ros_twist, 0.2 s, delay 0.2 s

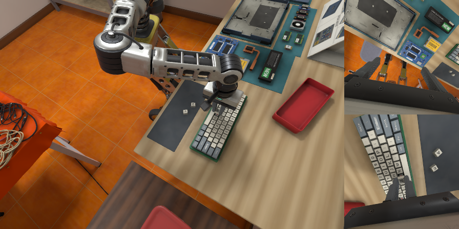R 398 -472 877, 0 0 -100, -95 31 0, 16. L 403 -14 1090, 0 0 -100, 0 -100 0, 110. Base. Camera 363 -791 1424, -20 43 -88, 97 23 -11

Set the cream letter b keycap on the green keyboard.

right_twist: {linear: {x: 0.001, y: -0.005, z: -0.006}, angular: {x: 0.00, y: 0.00, z: 0.00}}
right_gripper: {position: 0.008}
left_twist: {linear: {x: 0.000, y: 0.000, z: 0.000}, angular: {x: 0.00, y: 0.00, z: 0.00}}
left_gripper: {position: 0.110}
cmd_vel: {linear: {x: 0.000, y: 0.000}, angular: {z: 0.00}}
